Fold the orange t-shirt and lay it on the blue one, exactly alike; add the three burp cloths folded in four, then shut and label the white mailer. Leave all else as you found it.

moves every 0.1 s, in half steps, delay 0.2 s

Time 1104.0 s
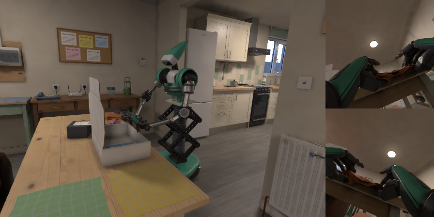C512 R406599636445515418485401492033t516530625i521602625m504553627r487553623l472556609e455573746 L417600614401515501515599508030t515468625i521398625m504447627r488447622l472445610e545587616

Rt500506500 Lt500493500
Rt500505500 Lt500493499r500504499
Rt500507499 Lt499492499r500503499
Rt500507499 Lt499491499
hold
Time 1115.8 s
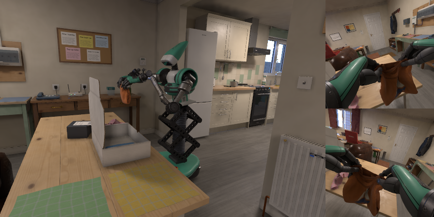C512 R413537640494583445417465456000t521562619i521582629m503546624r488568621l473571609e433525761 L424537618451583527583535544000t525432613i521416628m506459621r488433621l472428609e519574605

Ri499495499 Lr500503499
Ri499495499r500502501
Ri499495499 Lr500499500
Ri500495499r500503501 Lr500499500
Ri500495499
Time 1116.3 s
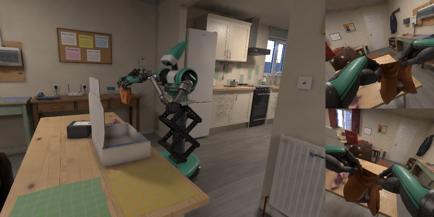C512 R413537639495583445417465456000t521562619i520582629m503546624r488566621l473571609e433525761 L424537618451583527583535544000t525432613i521416628m506459621r488434621l472428609e519574605

Ri500495499 Lr500501500
Ri500495499r500499499
Ri500495499r500498499
Ri500495499 Lr500499500
Ri499495499r500498500
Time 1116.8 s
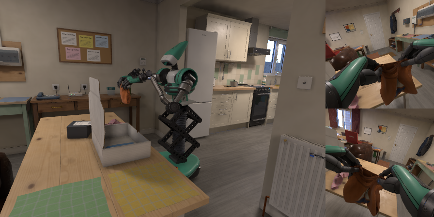C512 R413537639495583445417465456000t521562619i521582629m503546624r488567621l473571609e433525761 L424537618451583527583535544000t525432613i521416628m506459621r488433621l472428609e519574605

Ri499495499
Ri499495499r500500501 Lr500501500
Ri500495499r500503501 Lr500502500
Ri500495499
Ri500495499 Lr500499500
Ri500495499 Lr500497501
Ri500495499r500499499
Ri500495499r500498499 Lr499500500
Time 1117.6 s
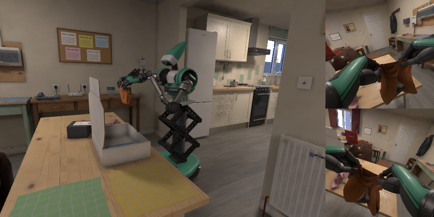C512 R413537639495583445417465456000t521562619i521582629m503546624r488568622l473571609e433525761 L424537618451583527583535544000t525432613i521416628m506459621r488434621l472428609e519574605

Ri499495499 Lr500501500
Ri499495499r500498500
Ri500495499
Ri500495499r500500501 Lr500498500
Ri500495499r500503500
Ri499495499r500503500 Lr500499500
Ri500495499 Lr500503499
Ri500495499r500496499 Lr500504499 B501504500
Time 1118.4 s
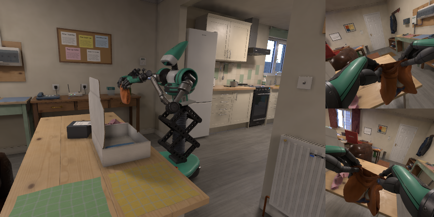C512 R413537639495583445417465456000t521562619i521582629m503546624r488567621l473571609e433525761 L424537618451583527583535544000t525432613i521416628m506459621r488431622l472428609e519574605

Ri500495499r500496499 Lr500502499 B502510500
Ri499495499 Lr500499500 B503516500
Ri499495499r500501501 Lr500498501 B505522500
Ri500495499r500502501 Lr500499500 B506529501
Ri500495499r500503501 Lr500501500 B507535501
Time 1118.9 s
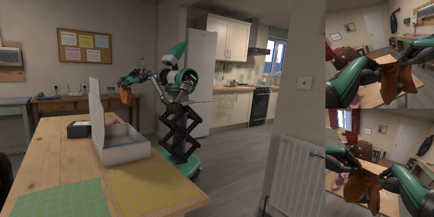C512 R414537635495583445417465456000t521562619i521582629m503546624r488565620l473571609e434525757 L426537613451583527583535544000t525432613i521416628m506459621r488433621l472428609e520574601

Ri500495499 Lr500501500 B508540500
Ri500495499 B510545500
Ri500495499r500499500 Lr500499500 B511550501
Ri499495499r500498499 Lr500498500 B511555501
Ri499495499 B512559501
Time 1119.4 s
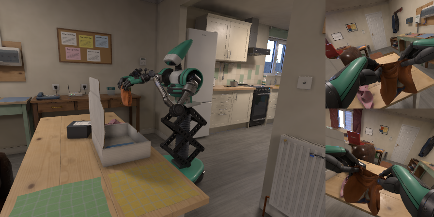C512 R420537614495583445417465456000t521562619i521582629m503546624r487568622l473571609e440525738 L432537592451583527583535544000t525432613i521416628m506459621r488433621l472428609e526574581

Ri499495499r500500499 Lr500501500 B513562501
Ri500495499r501500500 Lr500503499 B514564501
Ri500495499r500499500 B514567501
Ri500495499r500498500 Lr500500501 B515569501
Ri500495499 Lr500499501 B515570501
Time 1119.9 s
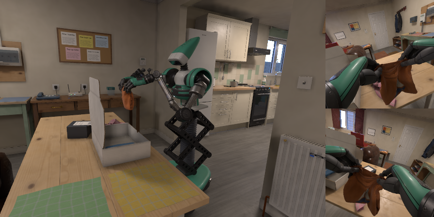C512 R430537580495583445417465456000t521562619i521582629m503546624r488566621l473571609e448525705 L441537558451583527583535544000t525432613i521416628m506459621r488434621l472428609e535574549

Ri500495499r500501500 Lr500498501 B515571501
Ri500495499r500503501 Lr500497500 B514571501
Ri499495499 B514570501
Ri499495499r500499500 Lr500499500 B515569501
Ri500495499 Lr500504499 B515568501
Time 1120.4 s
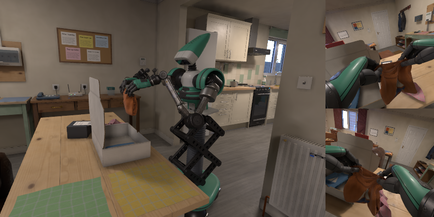C512 R441537541495583445418465455000t521562619i521582629m503546624r488567621l473571609e459525667 L452537519451583527582535545000t525432613i521416628m506459621r488431621l472428609e546574511

Ri500495499r500499500 B514566501
Ri500495499r500501500 Lr500503499 B513562501
Ri499495499r500502500 Lr500498501 B512559500
Ri500495499 Lr500497501 B511555500
Ri500495499r500499500 B511551501
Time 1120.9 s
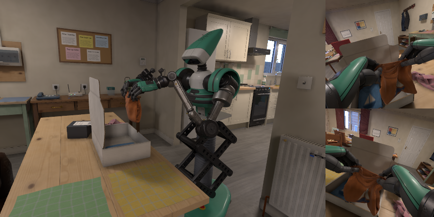C512 R451537505495583445418465455000t521562619i521582629m503546624r488566621l473571609e469525630 L463537483451583527582535545000t525432613i521416628m506459621r488434620l472428609e557574475

Ri500495499r500497499 B510546501
Ri499495499 Lr500501500 B509541501
Ri499495499r500500501 B507535500
Ri500495499r500501501 B506530500
Ri500495499r500502501 Lr500499500 B505524500
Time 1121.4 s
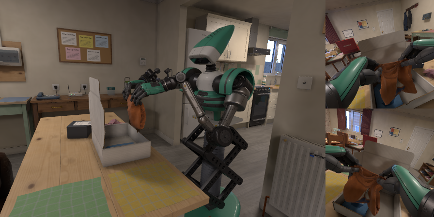C512 R459537479495583445418465455000t521562619i521582629m503546624r488565620l473571609e476525604 L470537458451583527582534545000t525432613i521416628m506459621r488432621l472428609e565574449

Ri500495499r500503500 Lr500498500 B504517501
Ri500495499 B502511501
Ri500495499r500500499 Lr500501500
Ri500495499r500496499 Lr500503499
Ri499495499
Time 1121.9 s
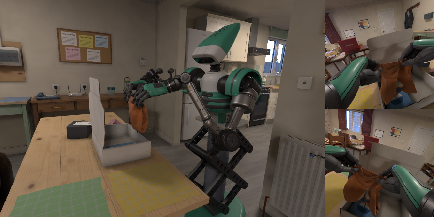C512 R462537469496583445418466455000t521562619i521582629m503546624r488569621l473571609e480525592 L473537448450583527582534545000t525432613i521416628m506459621r487431622l472428609e569574437

Ri499495499 Lr500499500
Ri499495499r500501501 Lr500499500
Ri500495499r500503501
Ri500495499r500503501 Lr500501500
Ri500495499
